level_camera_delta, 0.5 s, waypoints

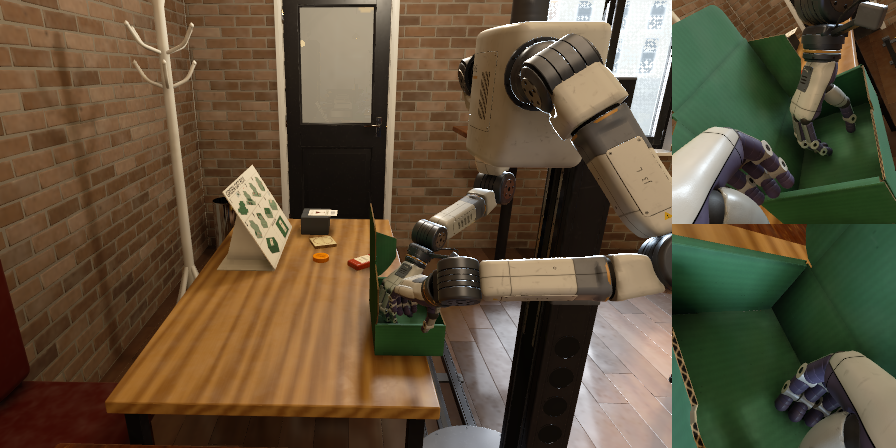R 169 597 996, 1 100 0, -81 1 -59, 41, tips 15 19 124, 21 75 124, 4 74 124, -13 77 122, -27 80 109. L 172 486 808, -2 96 28, 38 26 -89, 39, tips 15 -20 124, 21 -74 125, 4 -74 125, -13 -74 121, -27 -76 109. Base. Camera 1413, 0 33 95, 100 0 0

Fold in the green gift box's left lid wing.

R505516506504500497503t500499500i500501501m500502501r500499500l500500500 L490496475523474475506t500503500i500497500m500497500r500497500l500497500 B500500500
